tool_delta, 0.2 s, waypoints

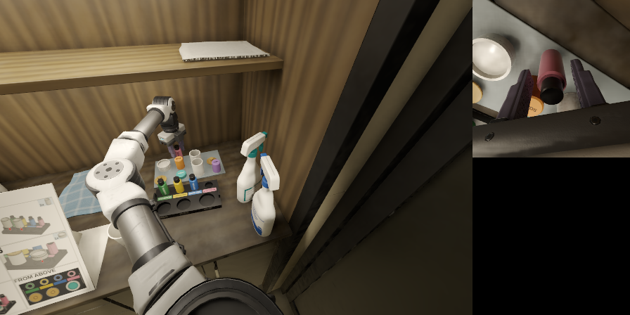R -267 509 610, 0 100 1, 46 -1 89, 46. Base. Camera 649, 0 67 74, 100 0 0

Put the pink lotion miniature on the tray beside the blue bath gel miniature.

R500500500500500500479
